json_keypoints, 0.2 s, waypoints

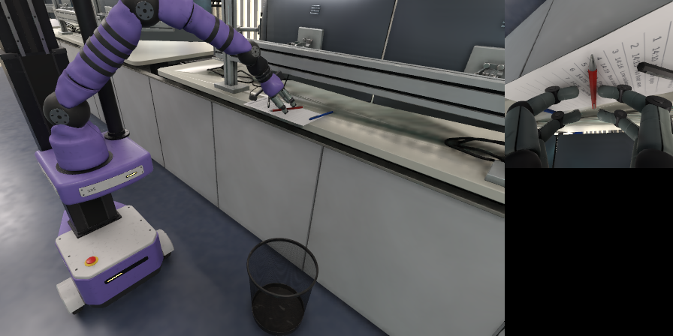R 367 640 762, 28 54 -79, -89 46 1, 22, tips 18 -19 130, 18 19 131, -18 19 131, -18 -19 131. Camera 994 -169 1129, -60 60 -53, 70 71 1
{"arm": {"points": [333.5, 575.0, 857.5, 385.2, 630.7, 762.3, 347.9, 650.0, 762.6], "thumb": [18.4, -19.0, 130.3], "index": [18.4, 18.9, 130.7], "middle": [-18.4, 18.8, 130.7], "ring": [-18.4, -18.8, 130.7]}}

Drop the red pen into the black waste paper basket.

{"arm": {"points": [333.5, 575.6, 858.5, 379.3, 633.9, 763.2, 354.9, 646.6, 763.2], "thumb": [18.4, -11.8, 130.3], "index": [18.4, 11.0, 130.7], "middle": [-18.4, 10.8, 130.7], "ring": [-18.4, -10.9, 130.7]}}
